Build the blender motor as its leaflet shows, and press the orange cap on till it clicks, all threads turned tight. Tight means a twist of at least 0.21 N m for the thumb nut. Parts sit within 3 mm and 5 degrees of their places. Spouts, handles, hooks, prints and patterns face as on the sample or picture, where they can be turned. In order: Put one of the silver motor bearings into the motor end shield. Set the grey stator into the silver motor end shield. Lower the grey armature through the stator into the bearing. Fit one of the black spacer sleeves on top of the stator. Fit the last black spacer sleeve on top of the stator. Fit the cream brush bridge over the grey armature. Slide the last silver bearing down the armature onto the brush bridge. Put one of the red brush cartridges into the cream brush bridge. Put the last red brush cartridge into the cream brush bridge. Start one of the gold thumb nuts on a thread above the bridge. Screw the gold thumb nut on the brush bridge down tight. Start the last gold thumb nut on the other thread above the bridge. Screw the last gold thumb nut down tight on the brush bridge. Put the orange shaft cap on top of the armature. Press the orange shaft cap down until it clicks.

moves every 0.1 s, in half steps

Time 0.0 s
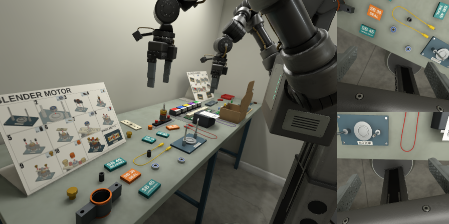C519 R566547481500600500536500593110e600444526 L499532405500600500536500593110e535455354

hold
R500496500 L500496500
R500486500e500486500 L500486500e500486500
R500472500e500472500 L500472500e500472500
R500458500e500458500 L502458499e500458500
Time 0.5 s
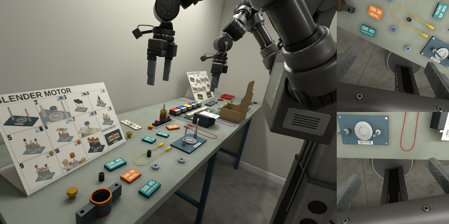C519 R566544481500600500536500593110e600442526 L499529405500600500536500593110e535452354

R502448499e504452500 L502448499e503452501
R502442499e507448502 L502442499e503448501
R502446499e503450501 L500446500e503450501
R501450502e501452502 L500450500e500452500
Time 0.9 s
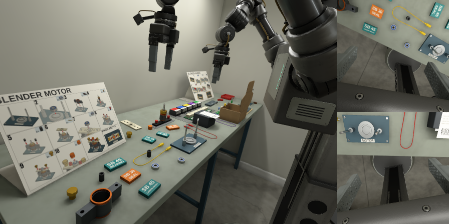C519 R566534481500600500536500593110e601432526 L499519405500600500536500593110e535443354

R500454500e500452500 L500452500e500452500
R500454500e500454500 L500454500e500454500
R500454500e499454498 L500454500e500454500
R500454500e498454501 L500456500e498454501
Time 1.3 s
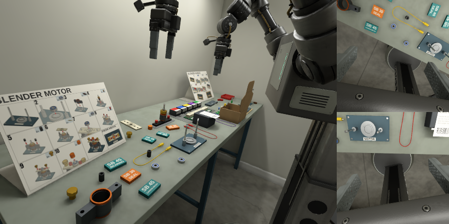C519 R566525481500600500536500593110e601423526 L499510405500600500536500593110e535434354

R500454500e497454499 L500454500e498454501
R500454500e500454500 L500452500e500454500
R500454500e500454500 L500454500e500454500
R500456500e498454501 L501456502e500454500
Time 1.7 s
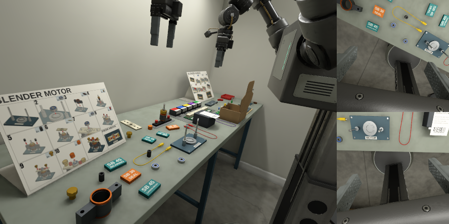C519 R566516481500600500536500593110e601414526 L499501405500600500536500593110e535425354

R502464499e494458500 L501464502e496458500
R502476499e491468499 L500474500e495468498
R500490500
hold
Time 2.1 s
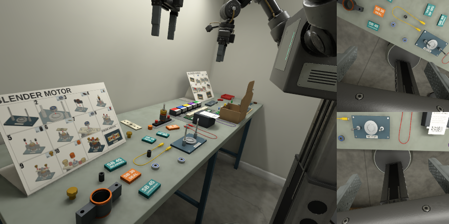C519 R566510481500600500536500593110e599408526 L499495405500600500536500593110e534418354

hold
hold
hold
hold
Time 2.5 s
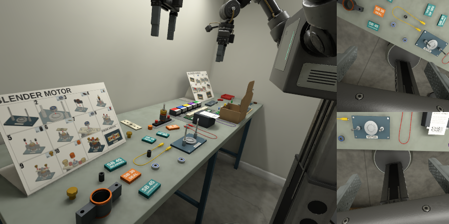C519 R566511481500600500536500593110e600408526 L499496405500600500536500593110e535418354

B501500495
B503500482
R501500502 L501500502 B505500465
R500500506 L498500507 B508500450
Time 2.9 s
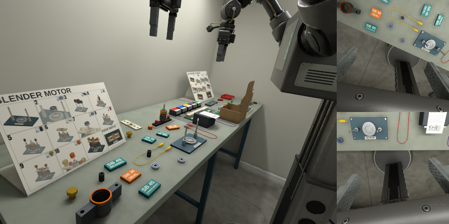C519 R568510484500600500541500591110e603408528 L497496411500600500541500591110e530418359

L500500511 B510499438
B511499431
L502500506 B511499427
B511499428
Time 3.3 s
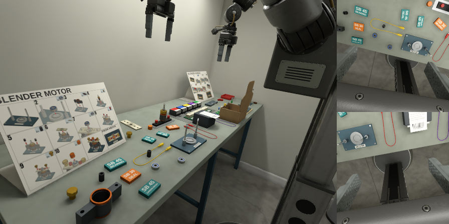C519 R575510499500600500555500583110e620408536 L493496439500600500555500583110e516418385

R503498497 B511499433
B510499441
B507500454
B504500471
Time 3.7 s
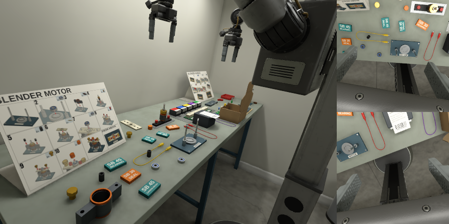C519 R588510514500600500571500571110e637408541 L495496471500600500571500571110e507418410

R499500496 L500498494 B502500487
L498498490
R497498493
hold
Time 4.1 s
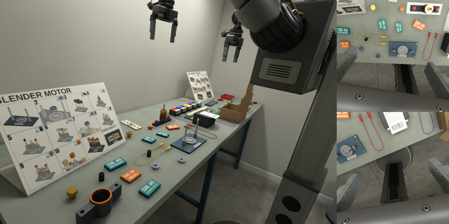C519 R589510515500600500572500569110e638408541 L496496474500600500572500569110e506418413

hold
hold
hold
hold
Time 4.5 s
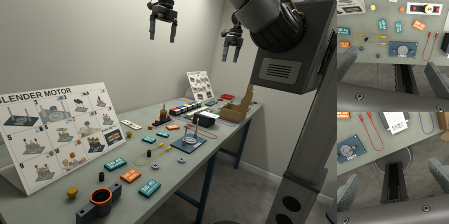C519 R589510515500600500572500569110e638408541 L496496474500600500572500569110e506418412

hold
hold
hold
L505512496500502500460
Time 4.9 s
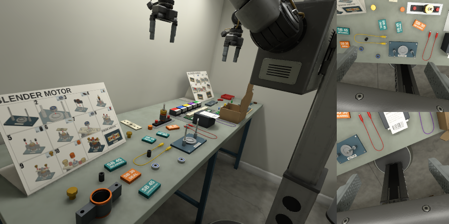C519 R589510515500600500572500569110e638408541 L495496474500600500572500569110e506418413

L510526487500502500460
L519552471500506500460
L527574459500508500460
L532592449500514500470
